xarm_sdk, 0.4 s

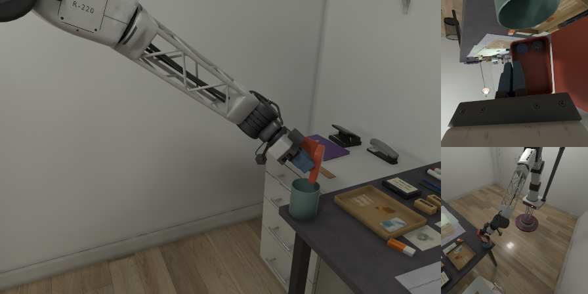R 1085 90 935, 53 -59 -61, 75 67 0, 2. Camera 558 -539 1376, 36 82 -44, 92 -40 0
arm.set_servo_cartesian([1085.0, 90.3, 935.0, -179.9, 52.8, 131.8])
arm.set_gripper_position(17)

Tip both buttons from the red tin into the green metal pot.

arm.set_servo_cartesian([1075.1, 99.2, 928.7, -179.9, 69.5, 134.6])
arm.set_gripper_position(0)
